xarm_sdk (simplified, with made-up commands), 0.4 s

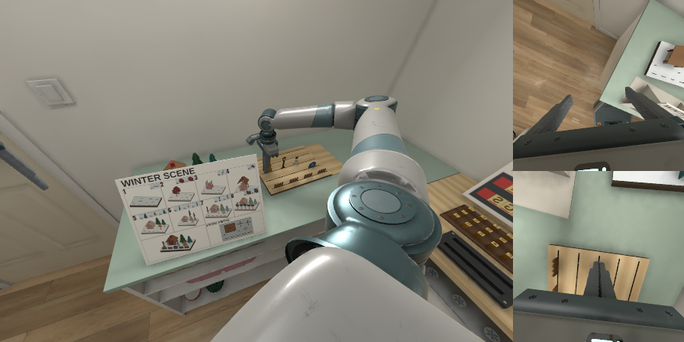R 495 -543 44, 0 0 -100, 91 -42 0, 2. L 684 160 309, 0 1 -100, 9 -100 -1, 128. Base. Head -47 44. Camera 111 -62 629, 49 -53 -70, -73 -68 0
right.set_servo_cartesian([494.7, -543.3, 44.1, -179.9, -0.2, 65.2])
right.set_gripper_position(15)
left.set_servo_cartesian([683.6, 159.9, 308.5, -179.7, 0.2, 5.0])
left.set_gripper_position(850)
base.move(0.0, 0.0, 0.0)
head.move(-47.1, 44.1)

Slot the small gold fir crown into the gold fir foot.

right.set_servo_cartesian([496.1, -542.5, 58.7, -179.9, -0.2, 64.4])
right.set_gripper_position(1)
left.set_servo_cartesian([683.6, 159.8, 308.5, -179.7, 0.3, 5.0])
base.move(0.0, -0.1, 0.0)
head.move(-47.0, 44.0)
